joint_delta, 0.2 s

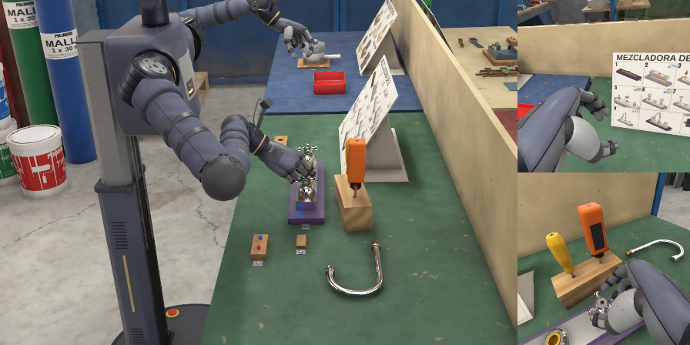R joints 57 45 -96 140 0 -97 151, 430 -105 119, 45 48 -75, 72 -69 0, 21, tips 15 22 124, 15 73 125, 6 43 74, -10 40 66, -21 39 59. L joints 106 114 -93 123 87 -57 49, 403 458 283, 24 -44 -87, -88 -48 0, 38, tips 15 -21 124, 23 -74 125, 6 -73 126, -10 -41 66, -21 -39 60. Torso joints 766. Base. Camera 498 -1589 838, -11 89 -43, 99 10 -6

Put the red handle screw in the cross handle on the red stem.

R511500519516524484489499t500500500i500500500m500500500r500500499l500500500 Lt501500500i500500500r500500499l501500499 B500500500
